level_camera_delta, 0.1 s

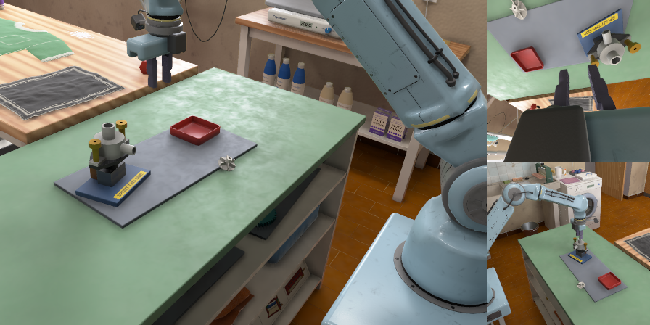R -127 348 879, 1 100 0, -58 1 -81, 27. Base. Camera 586, 4 52 85, 100 -9 0

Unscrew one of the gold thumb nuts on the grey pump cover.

R479510501500513501500 B500500500
